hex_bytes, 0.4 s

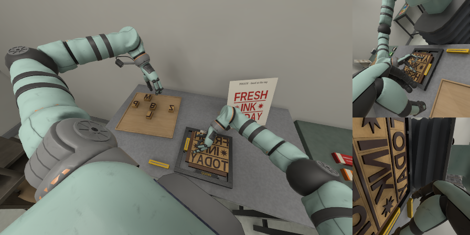R 87 529 254, -67 72 18, -26 0 -97, 53, tips 13 -5 105, 13 84 105, 5 36 61. L -108 345 428, 0 100 1, -77 -1 64, 28, tips 13 -19 105, 18 -59 105, 4 -60 105. Base. Head 35 50. Camera 1472, -2 79 62, 100 2 0

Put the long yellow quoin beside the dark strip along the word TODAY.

95E8EE3D567F95A63D562800800800800800800800800800A2A5EEA35806804B75A7B800800800800800800800800800800800800800800
